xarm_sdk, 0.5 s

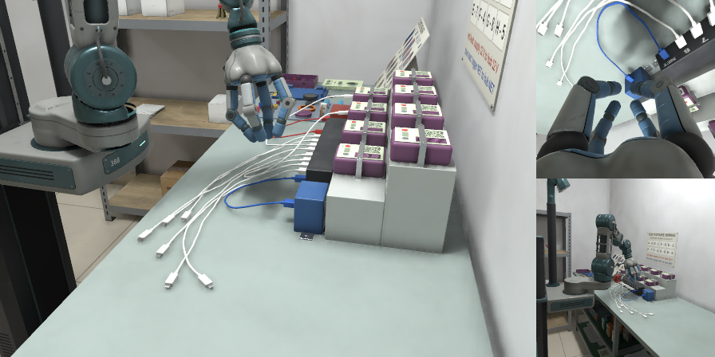R 496 15 968, 27 -25 -93, 96 7 26, 28, tips 0 -23 158, 22 0 158, 0 24 158, -26 0 158. Base. Camera 743 -795 1276, -26 86 -44, 96 28 -1
arm.set_servo_cartesian([496.2, 14.9, 967.8, 164.2, 14.8, 90.0])
arm.set_gripper_position(148)
arm.move_thumb(0.0, -22.5, 157.7)
arm.move_index(22.4, 0.0, 157.8)
arm.move_middle(0.0, 24.3, 157.8)
arm.move_ring(-25.9, 0.0, 157.9)
base.move(0.0, 0.0, 0.0)

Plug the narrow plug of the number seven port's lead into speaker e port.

arm.set_servo_cartesian([463.0, -102.2, 966.4, 163.6, 16.2, 72.7])
arm.set_gripper_position(140)
arm.move_index(22.3, 0.0, 157.8)
arm.move_middle(0.0, 22.8, 157.8)
arm.move_ring(-22.5, 0.0, 158.0)
